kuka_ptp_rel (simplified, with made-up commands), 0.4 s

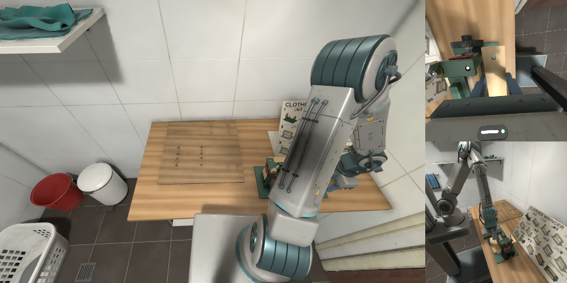R joints 13 34 -47 128 47 36 -7, 304 -306 921, 3 0 -100, -100 -3 -3, 43. Torso joints 562. Base. Camera -1 152 1567, 62 1 -78, 2 -100 0

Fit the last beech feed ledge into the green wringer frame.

PTP_REL {A1 -0.53, A2 -0.24, A3 1.57, A4 2.31, A5 1.86, A6 -2.44, A7 -0.70}
GRIP(33.1)
